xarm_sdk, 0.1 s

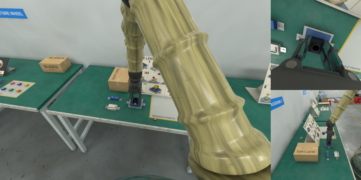R 728 -176 49, 1 -2 -100, -41 -91 1, 39. Base. Camera 133 -21 667, 73 -19 -65, -25 -97 0
arm.set_servo_cartesian([728.5, -175.9, 49.4, 179.2, -0.8, -24.2])
arm.set_gripper_position(299)
base.move(0.0, 0.0, 0.0)

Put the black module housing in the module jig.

arm.set_servo_cartesian([728.4, -176.7, 46.6, 180.1, 0.1, -24.2])
arm.set_gripper_position(225)
